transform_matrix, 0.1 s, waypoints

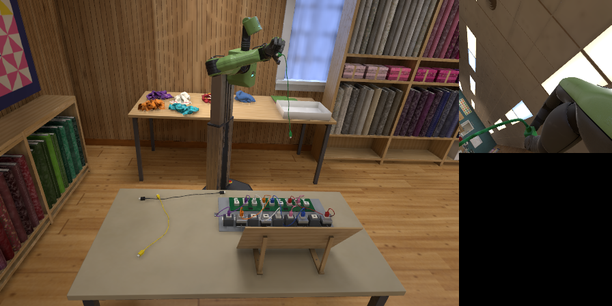R 465 -590 1612, 37 -89 -28, 44 -10 89, 2, tips 15 35 124, 16 59 125, 6 45 62, -10 43 56. Base. Camera 837 -1905 1801, -36 80 -47, 90 44 6
matrix: 0.822 0.436 0.366 0.465 0.448 -0.099 -0.889 -0.590 -0.351 0.895 -0.276 1.612; gripper: 0.002; thumb: 0.015 0.035 0.124; index: 0.016 0.059 0.125; middle: 0.006 0.045 0.062; ring: -0.010 0.043 0.056
base: 0.000 0.000 0.000

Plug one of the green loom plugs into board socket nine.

matrix: 0.827 0.432 0.360 0.465 0.442 -0.105 -0.891 -0.588 -0.347 0.896 -0.278 1.613; gripper: 0.001; thumb: 0.017 0.048 0.120; index: 0.018 0.045 0.120
base: 0.000 0.000 0.002
